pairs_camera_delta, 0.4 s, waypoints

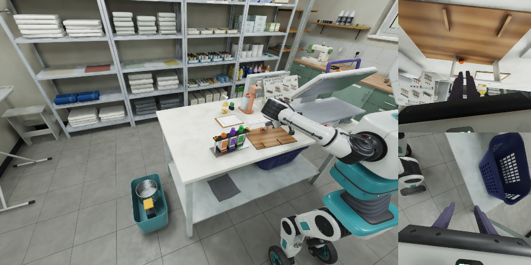R 1087 236 1192, -19 53 83, 19 -81 56, 60. L 487 -61 1173, -19 8 98, -89 40 -21, 9. Base. Camera 1610, 3 -79 -61

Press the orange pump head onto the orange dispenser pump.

R: position x=+0 y=+0 z=+0 | L: position x=-3 y=+1 z=+58 rotation rx=+0.1 ry=+2.2 rz=+18.4 grip=+1 | base forward=+0 left=+0 turn_left=+0.0
